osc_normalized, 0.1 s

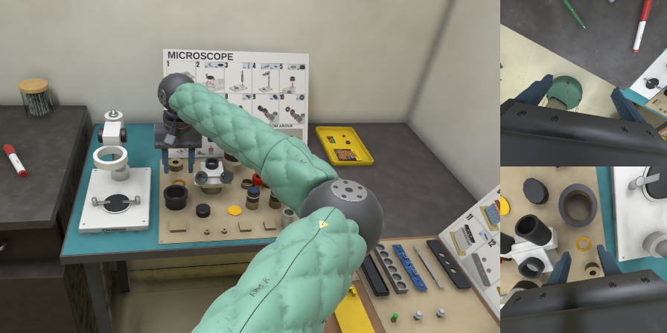R 933 -203 56, -1 0 -100, -23 97 0, 50. L 671 238 255, 0 0 -100, 50 -87 0, 110. Camera 117 -381 680, 81 0 -59, 7 -99 10

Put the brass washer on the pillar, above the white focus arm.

[0.001, 0.002, -0.048, 0.000, 0.000, 0.000, 0.10, 0.002, 0.000, -0.002, 0.000, 0.000, 0.000, -1.00]
